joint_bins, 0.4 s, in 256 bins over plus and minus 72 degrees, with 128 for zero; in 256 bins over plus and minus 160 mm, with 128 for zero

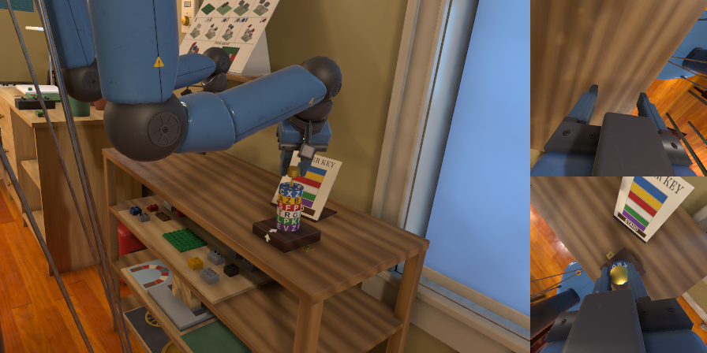R joints -3 -3 109 25 -89 -54, 470 -104 163, 25 43 -87, 87 -50 0, 31. L joints 0 6 99 0 -105 -76, 470 215 132, 0 0 -100, -97 -25 0, 72. Torso joints 802. Base. Camera -98 -678 399, 62 72 -31, 77 -63 8

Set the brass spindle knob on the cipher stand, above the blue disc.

128 128 126 128 130 127 0 128 128 128 128 128 128 196 128 128 128 128
